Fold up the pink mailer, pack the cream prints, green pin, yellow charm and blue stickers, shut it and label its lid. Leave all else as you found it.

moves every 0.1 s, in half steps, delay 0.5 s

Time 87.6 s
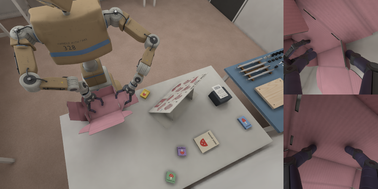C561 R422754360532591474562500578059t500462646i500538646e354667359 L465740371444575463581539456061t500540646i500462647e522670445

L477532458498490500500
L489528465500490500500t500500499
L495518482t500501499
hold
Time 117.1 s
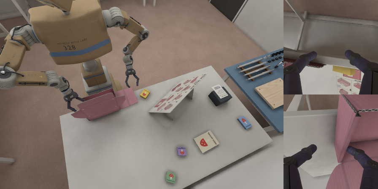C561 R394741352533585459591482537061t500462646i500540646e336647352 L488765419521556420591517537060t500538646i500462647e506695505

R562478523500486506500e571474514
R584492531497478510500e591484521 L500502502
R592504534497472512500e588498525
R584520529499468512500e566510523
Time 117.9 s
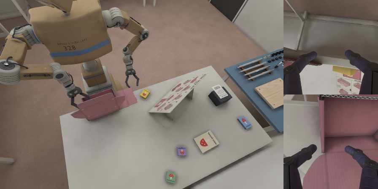C561 R407730356533586462588487546059t500462646i500538647e350637355 L488765419521556420591517537060t500538646i500462647e506695505

R491566493498480506500
R488552495
R492536497500496500500
R496524500
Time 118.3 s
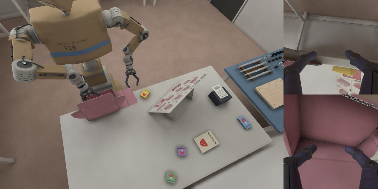C561 R422738361532590469575495566059t500462646i500538647e363643359 L488765419521556420591517537060t500538646i500462647e506695505

R496520502
R496518502
Rt500500501
hold
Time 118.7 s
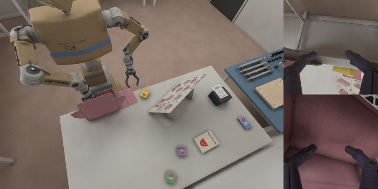C561 R422752360531591474565500576059t500462646i500538647e363652360 L488765419521556420591517537060t500538646i500462647e506695505

hold
Ri500501502 L493502487500498500500
L488502473500496500500
L495500465
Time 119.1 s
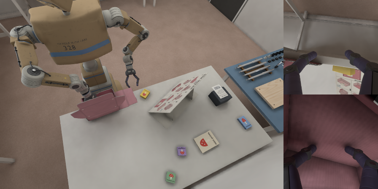C561 R423754360532591473564500577059t500461646i500538646e363654360 L488765419521556420591517537060t500538646i500462647e506695505

L507500464
L513500467
L512496471
Rt500500501 L507482485502500502500
L502464494502500504500
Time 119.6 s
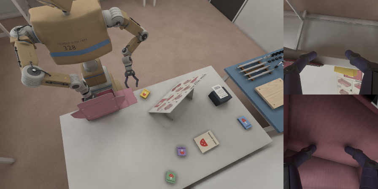C561 R423754360532591473564500577059t500461646i500537646e363654360 L487765416523556420591517538060t500538646i500462647e505697504

L498450498501500508500
Ri500502502 L494444498501502510500
L490440495501502514500
L485442491501502516500
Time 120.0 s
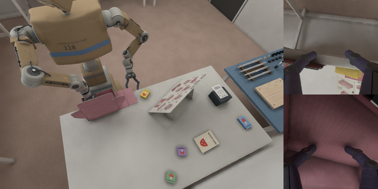C561 R423754360532591473564500577059t500461646i500538646e363654360 L489764409523556421591517538060t500538646i500462647e505699500

L477446492503502516500i500499500
L468448493503502516500
Ri500503501 L465452487503504518500
L461456481503504518500
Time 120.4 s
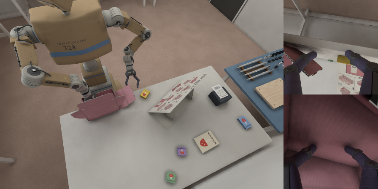C561 R423754360532591473564500577059t500461646i500537646e363654360 L489753409518559421590522538060t500538646i500462647e511693501

L458462476505504518500
L454466472505506518500i500498500
L454472468505508518500
Ri500503501 L455478464505508516500e534472431
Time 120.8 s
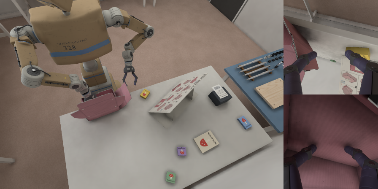C561 R423754360532591474564500577059t500461646i500537647e363654360 L483741407510562422587533537059t500539646i500463647e516688500

L457486460507506517500e531472418
L459492457507506517500e523474414
L461500457507508515500e513480413
L465504459507508513500e504488422
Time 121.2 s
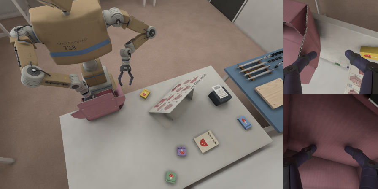C561 R422754360532591473564500577059t500462646i500538647e363654360 L474732402499565424583543535060t500539646i500463647e519686495

Rt500499500 L480504476505504508500e502490450
Ri500503501 L491504491
hold
hold
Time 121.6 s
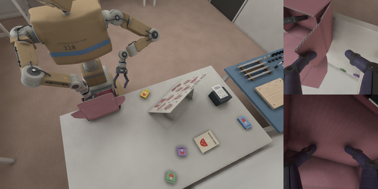C561 R422754360532591473564500577059t500462646i500538646e363654360 L465729392488567426579551533060t500539646i500462647e525681478

hold
Ri500504502
hold
hold
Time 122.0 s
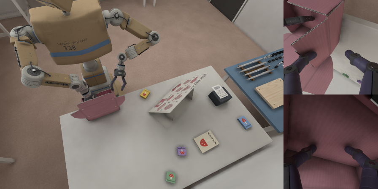C561 R423754360532591474564500577059t500461646i500538646e363654360 L461729388483568428577554533060t500539646i500462647e525680468

L496504500
hold
L498502502
hold
L489506493502500496500
L470510477507500487500
L460522471512500477500i500499500
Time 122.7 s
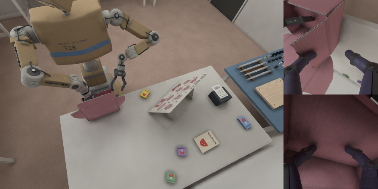C561 R423754360532591474564499577059t500462646i500538646e362654360 L461729388483568429577554533060t500539646i500462647e525680467

Ri500505502 L462534471515500469500
L472542476515500465500e389454308
Ri500505501 L482544476515500465500e379416332
Rt500499501 L497536482513498469500i500497500e396416377
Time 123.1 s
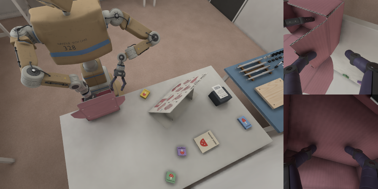C561 R423754360532591474564499577059t500461646i500538647e362654360 L460729388483568429578554533060t500539646i500462647e524680465

L509520489e440450443
Le483484487
L502504500i500501501
Rt500498501 Li500502501
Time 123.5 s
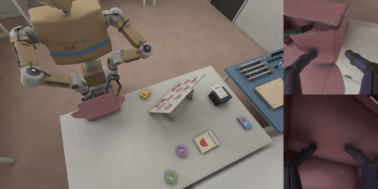C561 R422754360532591474564499577059t500462646i500538647e362654360 L452735383496576435587535536059t500539646i500463646e508676431

Li500503501
hold
Li500504500
Rt500497501 L498508500500500496500t500495500i500505500
